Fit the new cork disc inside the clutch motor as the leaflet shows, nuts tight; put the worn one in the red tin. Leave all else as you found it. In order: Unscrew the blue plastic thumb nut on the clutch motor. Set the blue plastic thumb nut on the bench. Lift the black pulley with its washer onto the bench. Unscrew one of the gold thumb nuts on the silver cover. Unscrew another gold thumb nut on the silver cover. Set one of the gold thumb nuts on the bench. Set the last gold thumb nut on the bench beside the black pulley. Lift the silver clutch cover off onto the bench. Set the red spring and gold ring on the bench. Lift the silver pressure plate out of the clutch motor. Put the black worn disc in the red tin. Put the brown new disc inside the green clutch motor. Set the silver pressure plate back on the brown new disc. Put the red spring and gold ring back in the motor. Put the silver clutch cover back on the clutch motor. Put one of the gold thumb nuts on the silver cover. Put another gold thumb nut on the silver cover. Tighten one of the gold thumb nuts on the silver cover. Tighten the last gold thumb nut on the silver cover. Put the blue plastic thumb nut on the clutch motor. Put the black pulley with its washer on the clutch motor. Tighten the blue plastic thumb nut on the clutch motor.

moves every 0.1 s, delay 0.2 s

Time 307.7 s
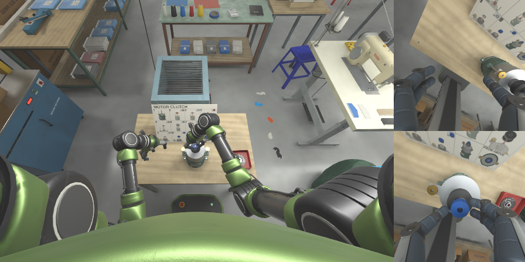C563 R496707331500600501587499549038t500472645i512526646m488527646e545652260 L443698319500600500587500550089t500554645i512447646m488447646e446652226 E500563

Rt500504500i500496500m500495500
R501500499500514500500t500504500i500496500m500501500
R501500499500536500500t500504500i500496500m500501500
R500501499500557500500t500500501i500501500m500498499
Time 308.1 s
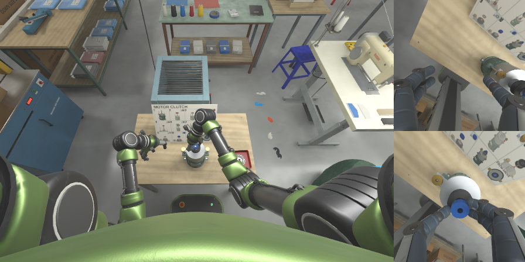C563 R496707331500600500568500573029t500476645i512522646m488522647e543651264 L443698318500600500587500550089t500554645i512447646m488447646e447652225 E500563

R500500499500568500500t500508497i500494498m500491498
R501500499501572500500t500516494i500488496m500485496
R501500499501573501500t500521491i500484495m500483495
R500499499501572501500t500519492i500485495
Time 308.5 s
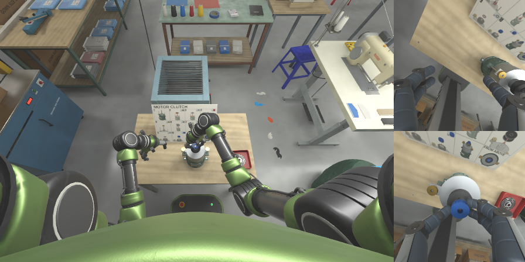C563 R496707331501600500595499530026t500478645i512521646m488522646e547652257 L443698318500600500587500550089t500554645i512447646m488447646e447652226 E500563

R500499499501569501500t500520492i500485495
R500499499502558501500
R499499499502537501500
hold
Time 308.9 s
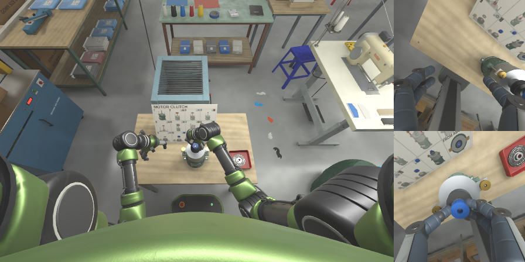C563 R496707331501600499587498451023t500479645i512519646m488520646e551654247 L443698319500600500587500550089t500554645i512447646m488447646e446652226 E500563

hold
hold
hold
Rt500516494i500488496m500487496
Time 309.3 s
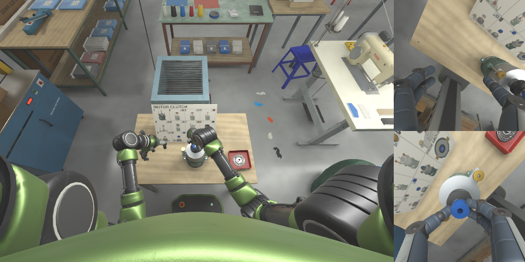C563 R496707331500600500567500426023t500479645i512519646m488520646e552654244 L443698319500600500587500550089t500554645i512447646m488447646e446652226 E500563

R500499499501495500500t500506498i500495499m500495499
R500498498500477500500t500499500i500501500m500501500
R500498498500456500500t500498500i500502500m500502500
R500498498500439500500t500498500i500503500m500503500
R499498499500431501500t500497500i500504500m500504500
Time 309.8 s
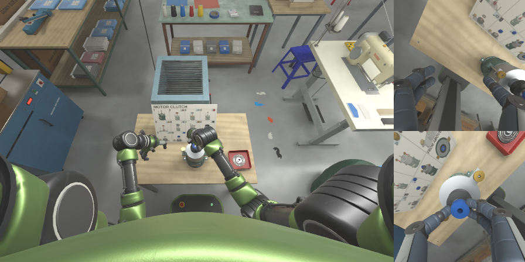C563 R496707331500600500571500430025t500478645i512520646m488520647e552654244 L443698319500600500587500550089t500554645i512447646m488447646e446652226 E500563

R499498499500428501500t500496500i500505500m500505500
R500498500500428501500t500496500
R500498500500428501500t500498500
R500499499500430501500t500503500i500497500m500496500
